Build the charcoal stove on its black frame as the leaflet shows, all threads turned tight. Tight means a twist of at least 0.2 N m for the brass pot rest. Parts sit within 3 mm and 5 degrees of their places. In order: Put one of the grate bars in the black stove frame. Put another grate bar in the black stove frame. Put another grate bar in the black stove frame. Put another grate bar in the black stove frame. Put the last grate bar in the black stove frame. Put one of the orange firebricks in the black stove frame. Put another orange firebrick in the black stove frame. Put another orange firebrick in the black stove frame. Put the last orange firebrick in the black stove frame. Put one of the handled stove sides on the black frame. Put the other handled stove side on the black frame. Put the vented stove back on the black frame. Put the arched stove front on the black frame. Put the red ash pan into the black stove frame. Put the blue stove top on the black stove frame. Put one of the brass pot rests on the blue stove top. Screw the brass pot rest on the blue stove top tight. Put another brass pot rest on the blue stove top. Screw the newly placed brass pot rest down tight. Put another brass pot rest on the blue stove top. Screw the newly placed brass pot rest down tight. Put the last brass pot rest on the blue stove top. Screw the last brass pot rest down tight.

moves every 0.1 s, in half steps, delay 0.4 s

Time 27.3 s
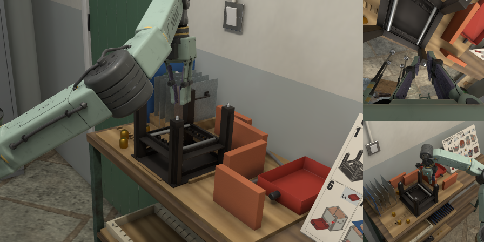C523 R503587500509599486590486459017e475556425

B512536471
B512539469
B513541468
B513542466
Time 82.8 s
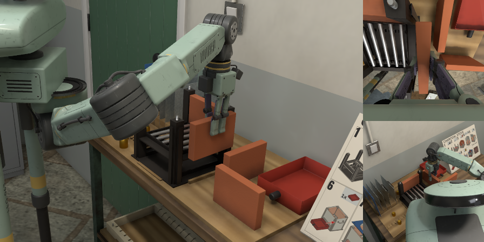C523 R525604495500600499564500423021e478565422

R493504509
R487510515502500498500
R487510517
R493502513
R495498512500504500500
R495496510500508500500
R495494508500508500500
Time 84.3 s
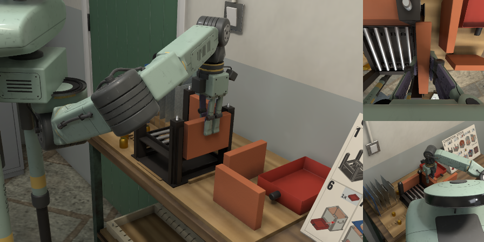C523 R522606500501600500559500420021e478564423

R496502504
hold
hold
R500500500500500500510
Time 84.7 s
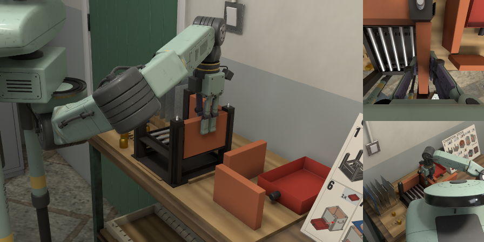C523 R519607503501600500559499420021e478563424

hold
hold
hold
hold
hold
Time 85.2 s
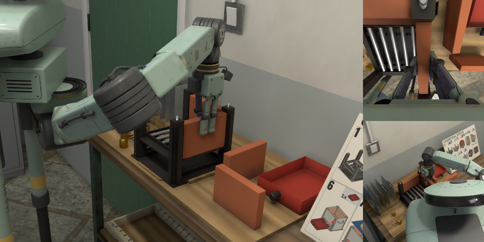C523 R519608503501600500559500420022e479563424

R498474500
R500446500
R502428500
R508428497500500500510
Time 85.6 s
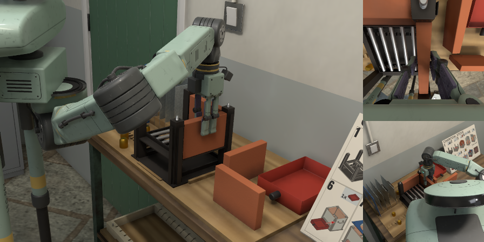C523 R519608503501600500559500420032e479563424

R524444494
R541472489500498500500
R567498479500496502500
R584518470498496502500
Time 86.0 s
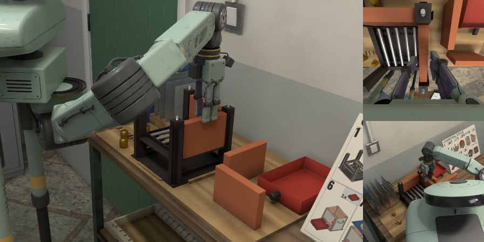C523 R519596503501600500559500420032e478559426

R586538472500496500500
R581552481
R565564490500498498500
R548566497
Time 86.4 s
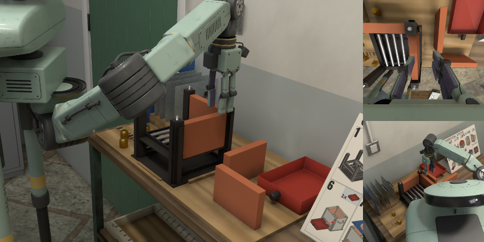C523 R530591500500600500561501421042e481558429

R528556500
R514540501
R504520502
R500506500
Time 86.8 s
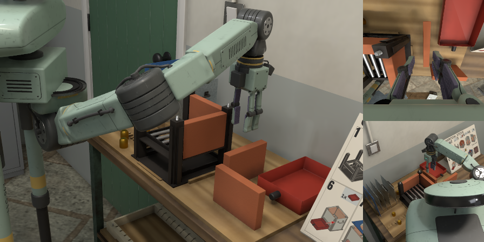C523 R545603496499600500562501422042e488564431

hold
hold
hold
hold
